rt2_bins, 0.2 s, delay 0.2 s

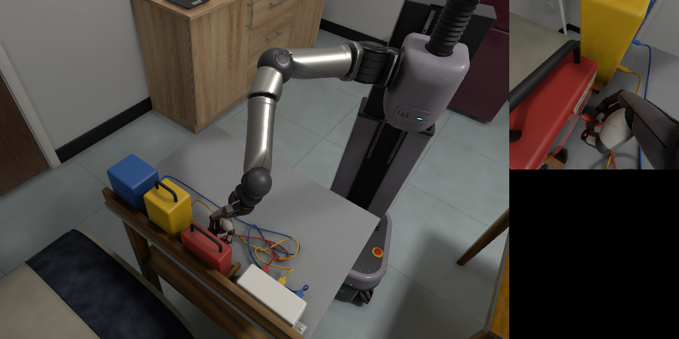R 590 -363 26, 57 20 -80, -28 -86 -42, 1, tips 14 28 90, 16 46 92, 6 38 52, -8 36 47. Base. Camera 992 -169 788, -65 -20 -73, -36 93 7

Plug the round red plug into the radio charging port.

0 128 128 128 128 128 128 255 129 131 125 129 125 125 128 128 128 128 128 128 128 128 128
